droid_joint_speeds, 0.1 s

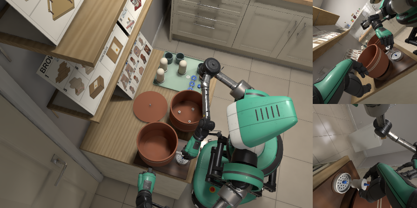R joints 118 23 -86 127 75 -55 5, 361 129 135, 49 7 -87, -16 99 -1, 18, tips 13 24 124, 15 69 125, 6 45 64, -10 43 57, -22 41 52. L joints 79 62 -23 82 119 -104 -60, 499 332 246, 18 -25 -95, -3 97 -26, 24, tips 15 -27 124, 24 -66 126, 7 -66 125, -10 -41 66, -22 -39 60. Torso joints 164. Base. Camera 396 550 1556, 12 -42 -90, -96 -27 0

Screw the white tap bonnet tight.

[0.37, -0.90, -0.07, -0.29, -0.34, -1.45, 2.08, 0.97, 0.000, 0.000, 0.000, 0.000, 0.000, 0.000, 0.000, 0.000, 0.000, 0.000, 0.000, 0.000, 0.000, 0.000, 0.000, 0.00, 0.00, 0.00, -0.01, 0.00, 0.00, 0.00, 0.75, 0.000, 0.000, 0.000, 0.000, 0.000, 0.000, 0.000, 0.000, 0.000, 0.000, 0.000, 0.000, 0.000, 0.000, 0.000, -0.001, 0.000, 0.000, 0.00]
